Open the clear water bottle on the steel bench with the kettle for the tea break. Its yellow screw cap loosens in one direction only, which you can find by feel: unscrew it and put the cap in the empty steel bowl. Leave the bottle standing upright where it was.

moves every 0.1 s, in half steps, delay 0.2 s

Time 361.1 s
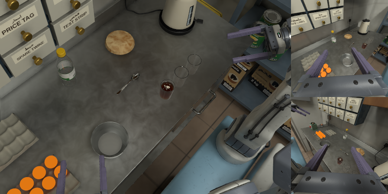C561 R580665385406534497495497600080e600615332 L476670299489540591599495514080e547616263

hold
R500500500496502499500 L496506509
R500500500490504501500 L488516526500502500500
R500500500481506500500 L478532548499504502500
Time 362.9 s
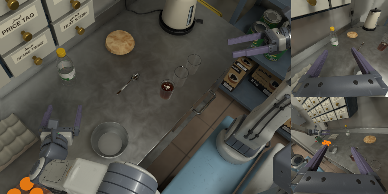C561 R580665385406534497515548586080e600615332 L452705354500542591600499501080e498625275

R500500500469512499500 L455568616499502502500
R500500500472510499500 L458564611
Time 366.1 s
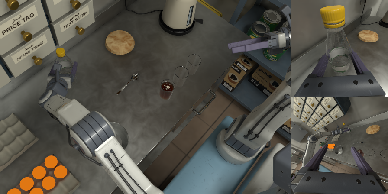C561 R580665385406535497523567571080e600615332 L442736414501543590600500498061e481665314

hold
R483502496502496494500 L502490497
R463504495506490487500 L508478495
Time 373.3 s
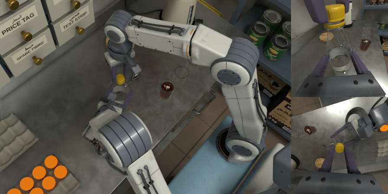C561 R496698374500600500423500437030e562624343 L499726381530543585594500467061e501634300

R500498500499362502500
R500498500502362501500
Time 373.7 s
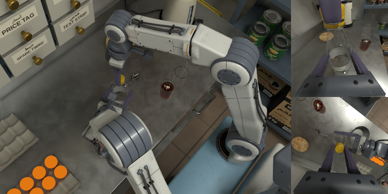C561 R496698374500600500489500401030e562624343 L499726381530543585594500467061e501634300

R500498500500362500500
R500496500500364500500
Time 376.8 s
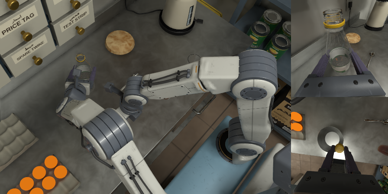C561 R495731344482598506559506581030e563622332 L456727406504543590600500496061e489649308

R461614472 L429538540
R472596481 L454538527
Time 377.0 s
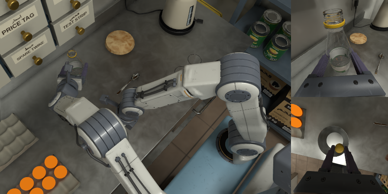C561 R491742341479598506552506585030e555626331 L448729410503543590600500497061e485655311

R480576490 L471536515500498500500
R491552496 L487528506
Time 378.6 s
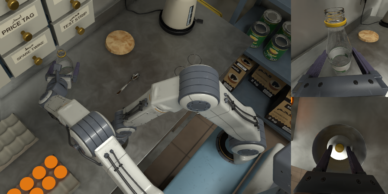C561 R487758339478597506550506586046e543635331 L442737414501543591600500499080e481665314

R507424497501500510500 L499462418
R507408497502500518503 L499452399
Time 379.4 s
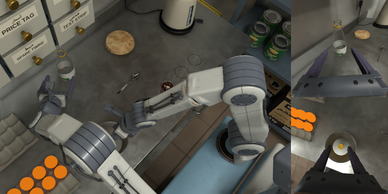C561 R488731339454589509547515587060e566620329 L441724387501542591600500499080e482645297

R501468498
L501500498
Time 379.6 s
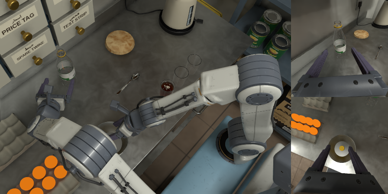C561 R489726339448585510546518587060e572619328 L441723385501542591600500499080e483644296

hold
hold
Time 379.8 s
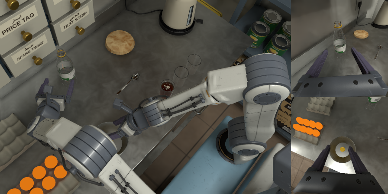C561 R489724338446584510545519587060e574618328 L441723385501542591600500499080e483644296

hold
hold
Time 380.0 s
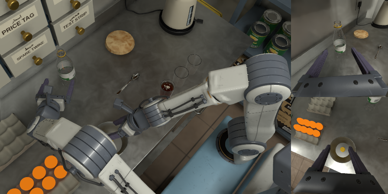C561 R489724338446583510545519587060e574618328 L441723385501542591600500499080e483644296

hold
hold
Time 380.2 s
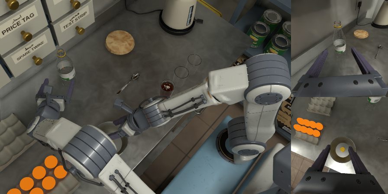C561 R489724338446584510545519587060e574618328 L441723385501542591600500499080e483644296

hold
hold
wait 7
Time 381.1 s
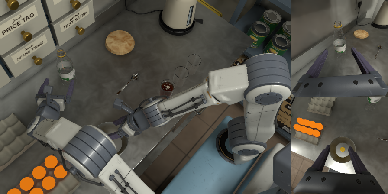C561 R489724338446584510545519587060e574618328 L441723385501542591600500499080e483644296

hold
hold
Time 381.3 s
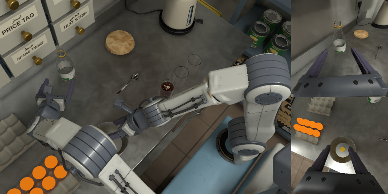C561 R489724338446584510545519587060e574618328 L441723385501542591600500499080e483644296

done
